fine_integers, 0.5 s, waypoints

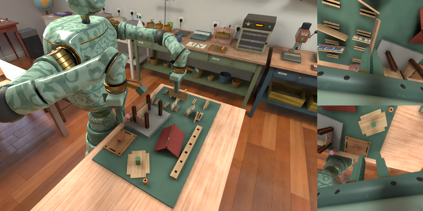R 374 -360 277, -1 0 -100, 24 -97 0, 24. L 516 17 163, -1 0 -100, -23 -97 0, 3. Base. Camera 619 -767 710, -19 74 -64, 97 26 1
37392,-35996,27676,-31156,-3844,155,2390,51590,1709,16320,31196,-3669,-195,290,0,0,0

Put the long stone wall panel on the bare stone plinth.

37418,-35984,27747,-31154,-3843,149,2391,48757,-3188,19320,28464,-13394,-153,0,9,-1,2
